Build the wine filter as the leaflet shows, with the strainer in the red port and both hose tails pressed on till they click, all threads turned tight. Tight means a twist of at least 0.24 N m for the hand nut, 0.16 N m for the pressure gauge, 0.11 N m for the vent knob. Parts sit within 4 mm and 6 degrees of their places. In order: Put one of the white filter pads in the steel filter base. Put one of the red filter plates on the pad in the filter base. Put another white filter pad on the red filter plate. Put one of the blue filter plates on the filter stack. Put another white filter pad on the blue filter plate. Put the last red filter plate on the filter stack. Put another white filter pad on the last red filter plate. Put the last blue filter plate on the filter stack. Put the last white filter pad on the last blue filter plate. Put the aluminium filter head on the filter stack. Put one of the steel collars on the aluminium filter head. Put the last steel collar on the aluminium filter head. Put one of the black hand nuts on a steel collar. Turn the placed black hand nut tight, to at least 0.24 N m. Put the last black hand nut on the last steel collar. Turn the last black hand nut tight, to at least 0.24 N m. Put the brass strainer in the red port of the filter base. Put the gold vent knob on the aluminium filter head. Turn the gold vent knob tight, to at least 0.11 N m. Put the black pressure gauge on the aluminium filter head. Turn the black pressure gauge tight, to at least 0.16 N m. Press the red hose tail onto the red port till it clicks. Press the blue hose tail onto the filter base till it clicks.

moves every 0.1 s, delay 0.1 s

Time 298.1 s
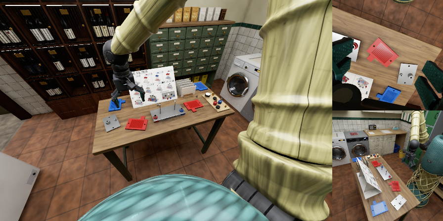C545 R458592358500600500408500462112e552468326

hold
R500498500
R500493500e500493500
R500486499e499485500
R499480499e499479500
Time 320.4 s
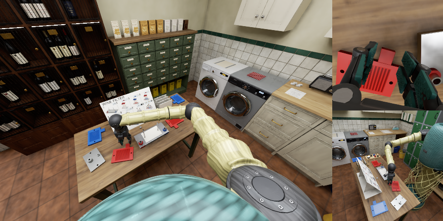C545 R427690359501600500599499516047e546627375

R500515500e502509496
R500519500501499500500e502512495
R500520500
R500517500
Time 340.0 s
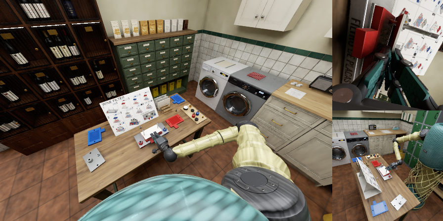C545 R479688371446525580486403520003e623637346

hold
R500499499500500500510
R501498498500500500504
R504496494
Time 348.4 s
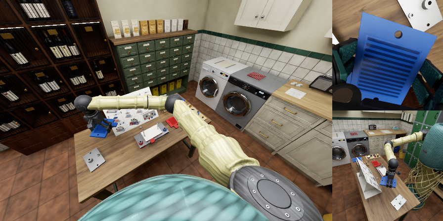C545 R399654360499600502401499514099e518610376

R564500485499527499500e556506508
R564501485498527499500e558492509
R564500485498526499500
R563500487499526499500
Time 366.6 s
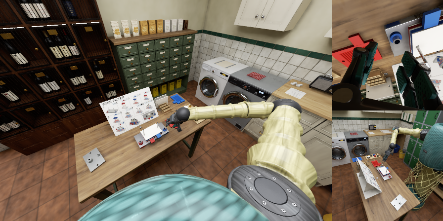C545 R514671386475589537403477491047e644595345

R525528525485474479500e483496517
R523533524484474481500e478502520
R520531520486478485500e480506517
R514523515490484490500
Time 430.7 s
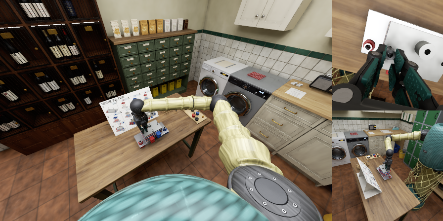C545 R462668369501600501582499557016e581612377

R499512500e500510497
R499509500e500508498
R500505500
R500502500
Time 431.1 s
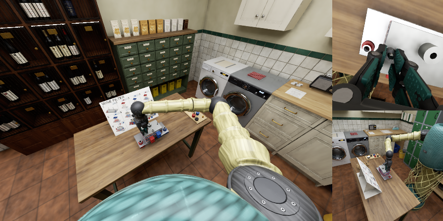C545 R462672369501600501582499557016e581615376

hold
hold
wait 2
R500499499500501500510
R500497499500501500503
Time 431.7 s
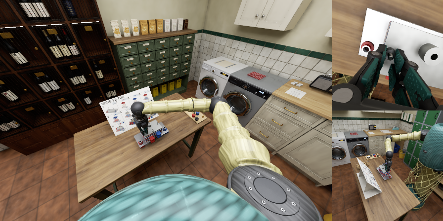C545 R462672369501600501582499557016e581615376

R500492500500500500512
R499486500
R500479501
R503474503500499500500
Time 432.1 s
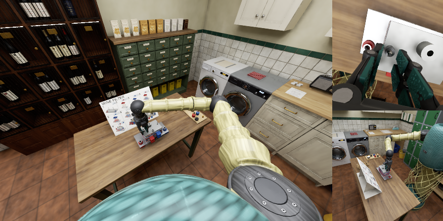C545 R462668369501600501582499557027e581613376

R509475510500498500500e509487501
R517481521500496500500e517489498
R525488532499495500500e524488496
R533494542499493500500e531489493
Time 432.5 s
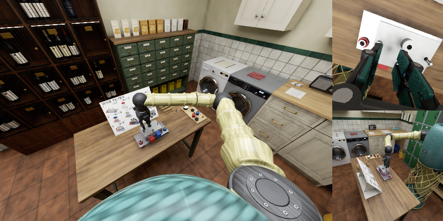C545 R467659376501600501580499560029e586608377

R537498547500491500500e533490491
R539499548500490500500e532490490
R539499549500489500500e528489491
R539500550501487500500e526490491
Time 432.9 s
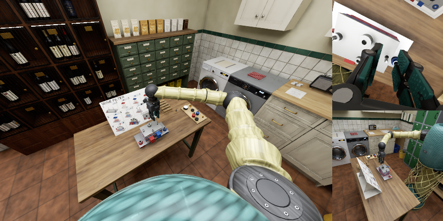C545 R483658396501600500571500570029e599604373

R539500549501486500500e521492492
R539499549500485499500e520492492
R538502548500486500500e514495494
R536508546501488500500
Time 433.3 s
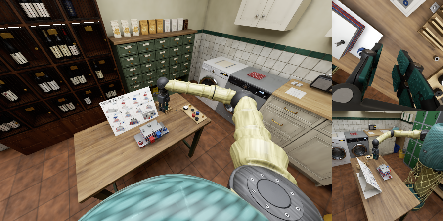C545 R500658417501600499555500584029e609600370

R534518543501491500500
R532526541501495499500
R530535538501497499500
R528540536501499500500e498515498
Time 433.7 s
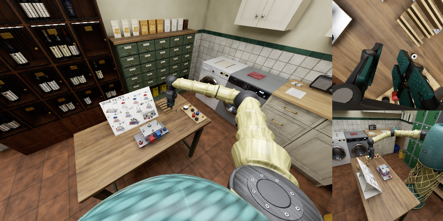C545 R515667436501600499545500589029e613599368

R527540534
R524537530
R519530524
R512521516
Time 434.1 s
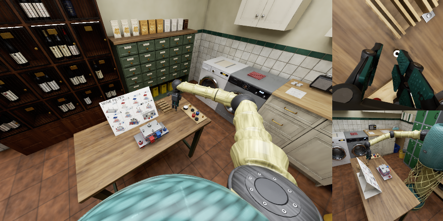C545 R527683450501600499544501590029e611605367

R506512509
R502506504
hold
hold
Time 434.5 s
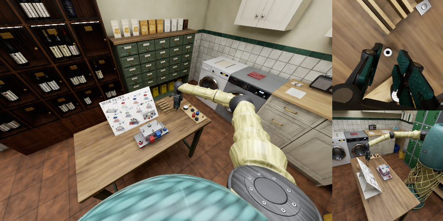C545 R530688454501600500544500590029e610607368

hold
hold
R499503500
R499508500
R499515499
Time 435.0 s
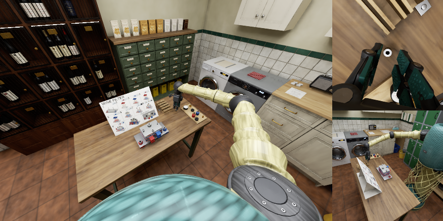C545 R529688454501600500544500590029e609607368

R500519499
R500520499e496511499
R499516500
R499510500
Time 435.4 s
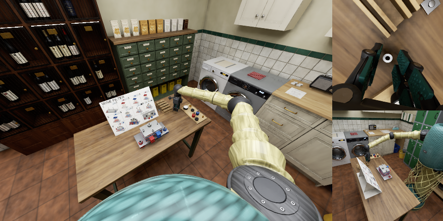C545 R529696454501600500544500590029e608610368

R499505499
hold
R500500499
R500500500500500500470
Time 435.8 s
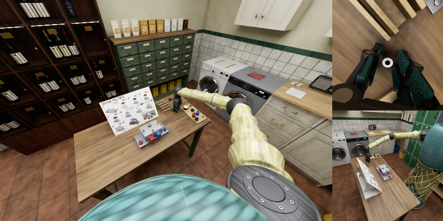C545 R529699454501600500544500590029e607612368

hold
R499499499
hold
hold
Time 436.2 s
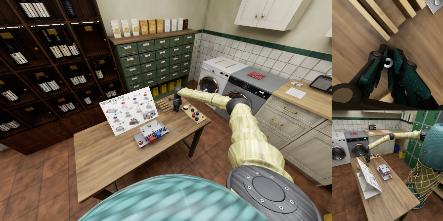C545 R529699454501600500544500590013e607612367

hold
R500497500
R499493499
R499485497
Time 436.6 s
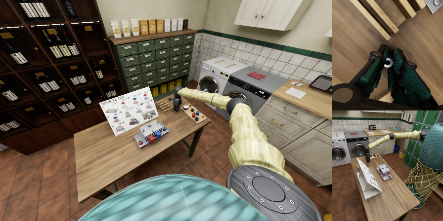C545 R529699454501600500544500590012e607611367

R499478494
R499470486
R498464477e520486493
R496459468e522488491
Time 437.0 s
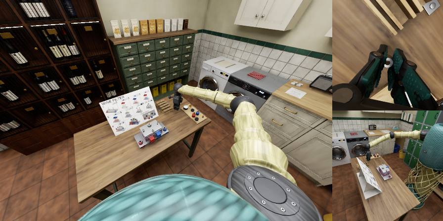C545 R529688449501600501544499590012e611607367

R495457461
R495456457
R494456455
R491460454
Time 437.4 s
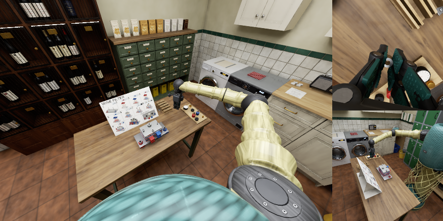C545 R527670433501600501544499590012e622601362

R487466453499499500500e514491492
R481477451
R473487451
R467494451
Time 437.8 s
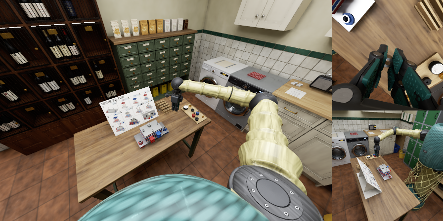C545 R521658413500600502544498590012e628596359

R461500454e484507510
R456505460499499500500e474512515
R452509469e465514519
R452511479e463514519
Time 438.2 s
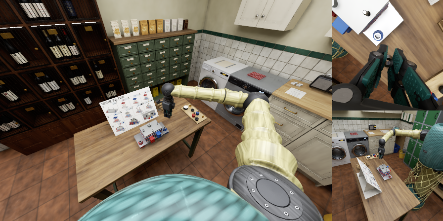C545 R504658395501600501543499590012e621598363

R456511486e464513517
R467509491
R478505495
R488502497
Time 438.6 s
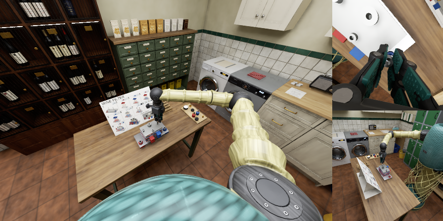C545 R488662390501600500543499590012e607603370

R495501498
hold
hold
R500501500
R499502500
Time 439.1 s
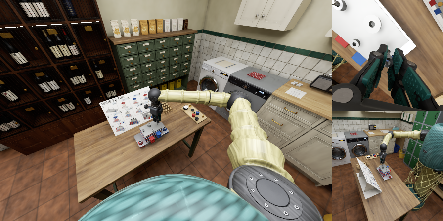C545 R486663389501600501543499590012e604604371

R499504500
R500506499
R500507499
R500506500
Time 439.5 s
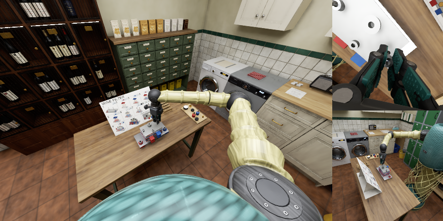C545 R486665389501600500543499590012e604604371

R500504500
R500503500
hold
hold
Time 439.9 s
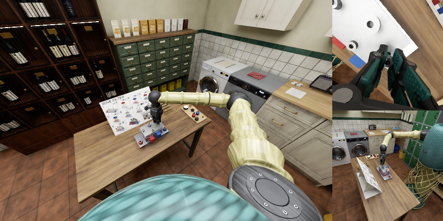C545 R486667389501600500543499590012e604605371

hold
R499502500
R499506500
R500511499
R500512499e500507498
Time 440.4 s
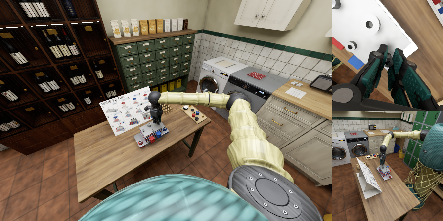C545 R486668389501600501543499590012e604605371

R500510500e499508498
R499506500
hold
hold
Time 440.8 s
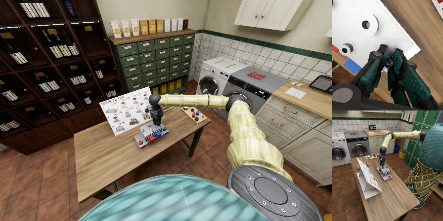C545 R486673389501600500543499590012e604608370

R500499499
hold
hold
hold
R500500500500500500510
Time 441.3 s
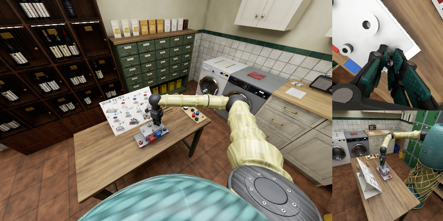C545 R486673389501600501543499590012e604608370

R499499500500500500503
R499496499500500500512
R499491499
R500485500
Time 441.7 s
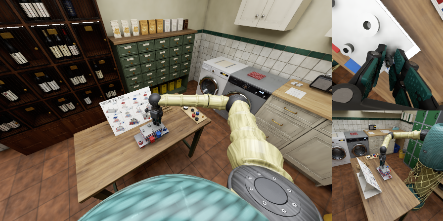C545 R486672389500600501543499590025e604608370

R500477500
R500472499
R499472499e501490502
R500475499e498493502
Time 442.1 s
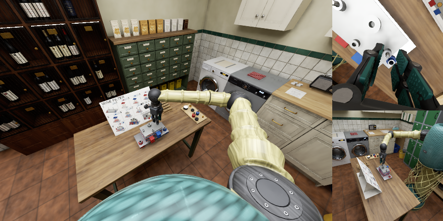C545 R486662389500600501543499590026e604603371

R499481500
R500487500
R500493500
hold
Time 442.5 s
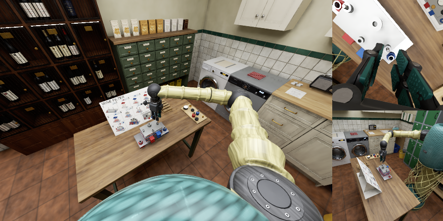C545 R486654389500600501543499590026e604600372

R499500500
hold
hold
hold
B502500495
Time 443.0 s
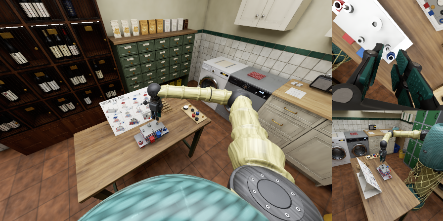C545 R486654389500600501543499590026e604600372

B508500480
R501500500 B516499463
B520499451
B520499451
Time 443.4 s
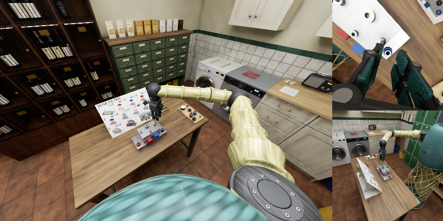C545 R486654389501600501543499590026e604600373

B515499462
B507500480
hold
R497498498
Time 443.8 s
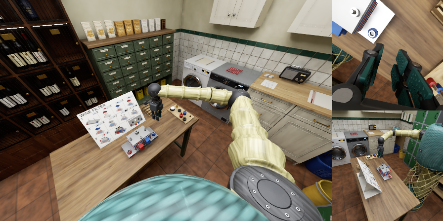C545 R486654389500600500543500590026e604600371

hold
hold
hold
hold
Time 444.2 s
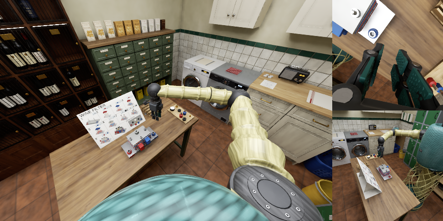C545 R486654389500600500543499590026e604600372

hold
hold
hold
hold
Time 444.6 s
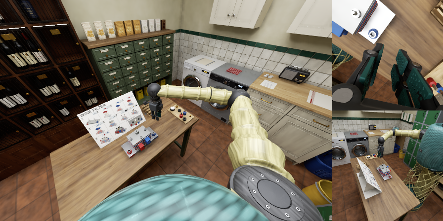C545 R486654389500600501543499590026e604600372

hold
R499500499
R499501500e499496501
R500502500499499500500e501492501
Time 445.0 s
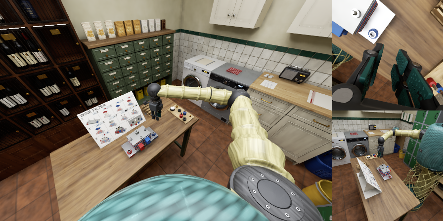C545 R486654389500600501543499590026e604600372

R501503500e501490501
R501504500499499499500e500489502
R501504500e498487503
R501504501499499499500e499485503
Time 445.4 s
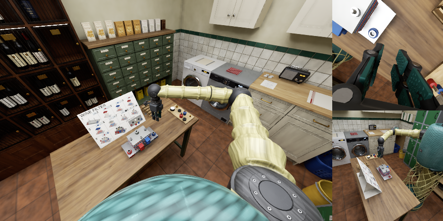C545 R486656389501600499542500591026e604596373

R503505501499499499500e500484502
R504506502499499499500e500481502
R506506503499499499500e502481501
R507507504499499499500e502479501
